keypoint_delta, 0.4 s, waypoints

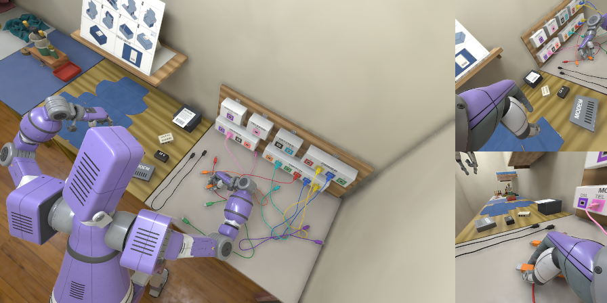R 42 1237 521, -58 79 -22, -35 0 94, 4, tips 16 33 125, 16 61 126, 6 43 74, -10 40 66. L -437 988 664, 1 100 0, -77 1 -63, 15, tips 15 -25 124, 15 -68 125, 6 -43 75, -10 -40 67. Base. Camera 1251, 9 86 50, 99 -10 0

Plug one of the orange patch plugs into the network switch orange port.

R500501499497500505501500496t500517494i502485494m500500496r500500496 L500500500496501497503501502t500500500i501500500m500500500r500499499 B500500500
